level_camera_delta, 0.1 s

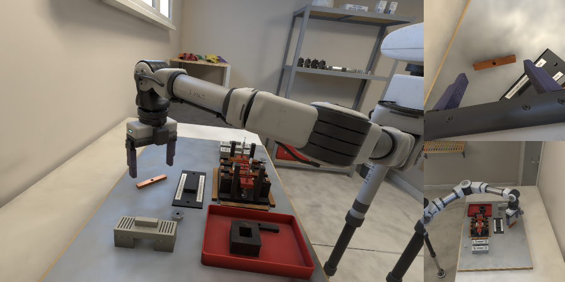R -123 286 493, -1 100 0, 71 1 71, 95. Base. Camera 364, 4 38 93, 99 -10 0

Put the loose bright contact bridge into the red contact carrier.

R498526500500500500500
